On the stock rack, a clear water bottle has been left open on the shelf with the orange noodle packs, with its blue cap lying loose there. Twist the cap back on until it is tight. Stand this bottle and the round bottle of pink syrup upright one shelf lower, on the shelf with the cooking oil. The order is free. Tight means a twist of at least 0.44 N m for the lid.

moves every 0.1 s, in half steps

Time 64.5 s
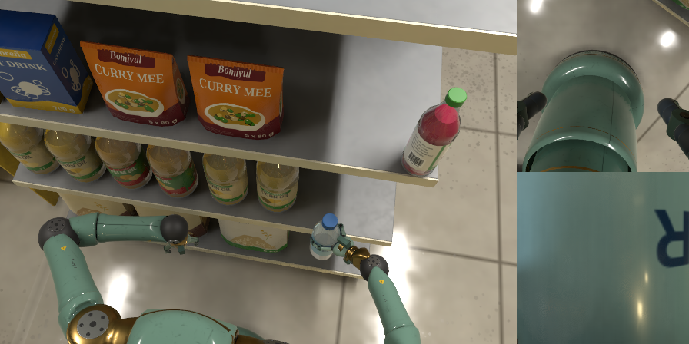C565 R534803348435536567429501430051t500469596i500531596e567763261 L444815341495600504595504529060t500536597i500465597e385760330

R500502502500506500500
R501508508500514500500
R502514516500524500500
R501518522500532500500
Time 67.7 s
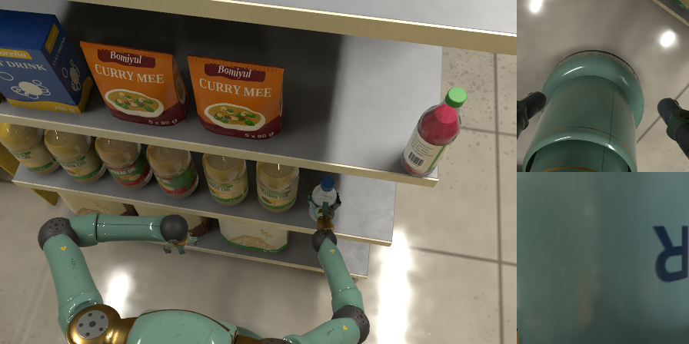C565 R540828383509536593400500509061t500464596i500536596e545787286 L444815341495600504596504529060t500536597i500465597e385760330

Rt500482499i500519499
Rt500488500i500518498
Ri500510497
hold
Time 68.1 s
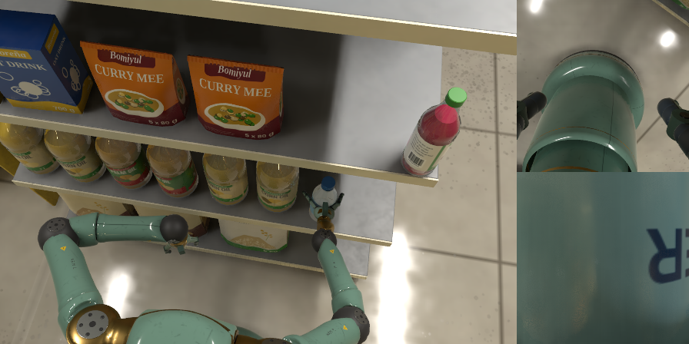C565 R540828383509536593400500509083t500449596i500557594e545787286 L444815341495600504595504529060t500536597i500465597e385760330

Rt500501501i500498501
Ri500497502
Ri500496502
Ri500495502
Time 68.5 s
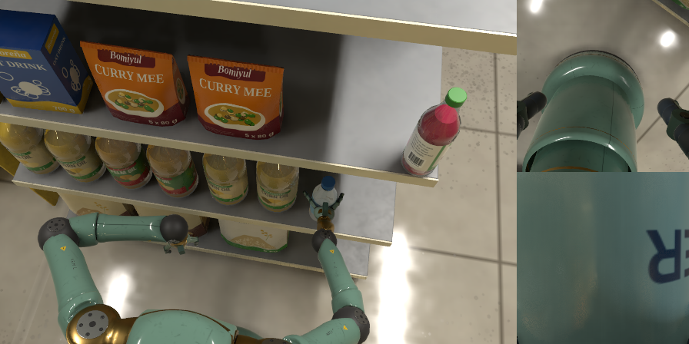C565 R540828383509536593400500509083t500450596i500554595e545787286 L444815341495600504595504529060t500536597i500465597e385760330

R500498498i500495502
Rt500501500i500495501
hold
R499498496t500501500
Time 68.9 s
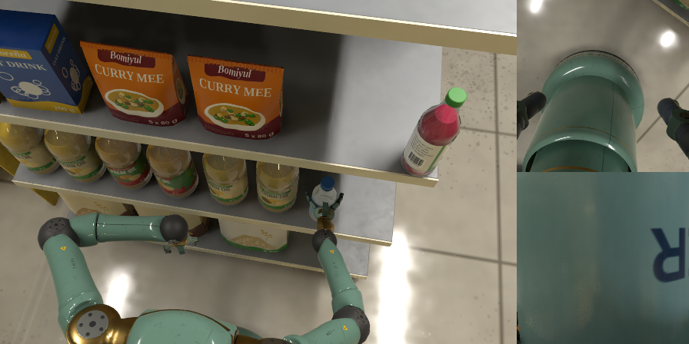C565 R540828383509536593400500509083t500451596i500548597e545787286 L444815341495600504595504529060t500536597i500465597e385760330

R498498486i500499500
R498498472t500499500
R497498452t500499500i500501500 L500498498
R494496434
